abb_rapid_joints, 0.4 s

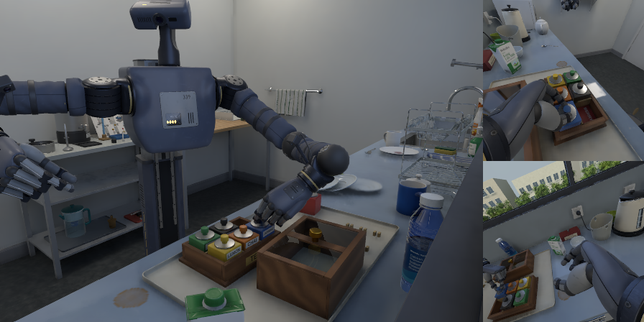R joints 75 97 -79 108 133 -32 17, 498 -372 248, 17 80 -57, 98 -21 0, 18, tips 15 24 124, 15 70 126, 6 43 74, -10 40 66, -21 39 60. L joints 57 16 -48 61 96 -90 -28, 531 30 90, -56 -16 -81, -27 96 0, 5, tips 17 -33 124, 17 -60 125, 6 -45 63, -10 -43 56, -22 -42 51. Torso joints 665. Base. Camera 1123 -412 431, -81 53 -26, 54 84 0
T_ROB_R: MoveAbsJ [74.8,96.5,-79.5,107.6,133.4,-31.9,17.1], vmax, fine, tool0;
T_ROB_R: g_MoveTo 18.0;
T_ROB_R: Set_thumb [15.1,23.7,124.4];
T_ROB_R: Set_index [14.9,69.9,125.9];
T_ROB_R: Set_middle [6.2,43.4,74.1];
T_ROB_R: Set_ring [-9.8,40.3,66.2];
T_ROB_R: Set_little [-21.0,38.8,59.7];
T_ROB_L: MoveAbsJ [57.5,16.5,-47.6,61.4,96.4,-90.1,-28.2], vmax, fine, tool0;
T_ROB_L: g_MoveTo 4.8;
T_ROB_L: Set_thumb [16.8,-32.9,124.1];
T_ROB_L: Set_index [16.7,-60.0,124.9];
T_ROB_L: Set_middle [6.4,-45.3,62.5];
T_ROB_L: Set_ring [-10.2,-42.7,55.8];
T_ROB_L: Set_little [-21.8,-41.9,51.0];
Set_torso [665.4];
Set_base [0.0,0.0,0.0];

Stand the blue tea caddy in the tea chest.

T_ROB_R: g_MoveTo 17.2;
T_ROB_R: Set_thumb [14.9,23.8,124.4];
T_ROB_R: Set_index [14.7,69.4,125.8];
T_ROB_R: Set_middle [6.2,43.4,73.6];
T_ROB_R: Set_ring [-9.9,39.9,65.5];
T_ROB_R: Set_little [-20.7,38.8,59.8];
T_ROB_L: MoveAbsJ [57.3,16.4,-47.6,61.1,96.2,-89.9,-28.6], vmax, fine, tool0;
T_ROB_L: g_MoveTo 0.0;
T_ROB_L: Set_thumb [18.4,-44.9,120.6];
T_ROB_L: Set_index [17.7,-48.2,120.9];
T_ROB_L: Set_middle [6.3,-45.0,63.2];
T_ROB_L: Set_ring [-10.4,-43.0,55.5];
T_ROB_L: Set_little [-21.4,-41.9,51.0];
